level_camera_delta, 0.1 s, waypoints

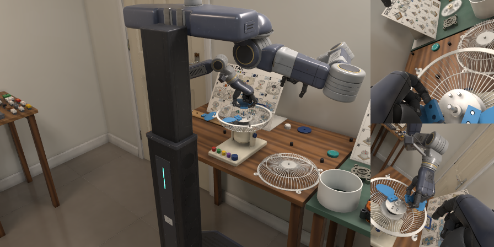R 406 496 1285, -20 96 21, -66 -29 69, 51, tips 15 2 124, 15 92 126, 6 43 74, -10 40 66, -22 39 60. L 234 622 1403, 1 100 0, -96 1 26, 18, tips 17 -23 107, 17 -68 108, 7 -45 63, -10 -42 56, -22 -42 51. Base. Camera 811, -3 44 90, 100 6 0

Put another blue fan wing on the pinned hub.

R500500501500501500501t500499501i500500500m500500500r500500500l501500499 L500504502500498500485t500492497i502510496m500500500r499500501l501500500 B501500500
